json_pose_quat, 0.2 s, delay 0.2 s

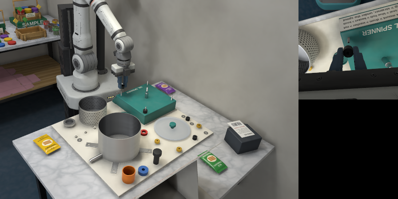R 350 97 141, -1 0 -100, -8 100 0, 20. Base. Camera 1457 -464 872, -70 46 -55, 50 86 9
{"arm": {"position": [0.350, 0.097, 0.141], "rotation": [0.004, 0.039, -0.999, 0.001], "gripper": 0.020}, "base": [0.000, 0.000, 0.000]}

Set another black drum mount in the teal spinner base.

{"arm": {"position": [0.341, 0.097, 0.125], "gripper": 0.015}}
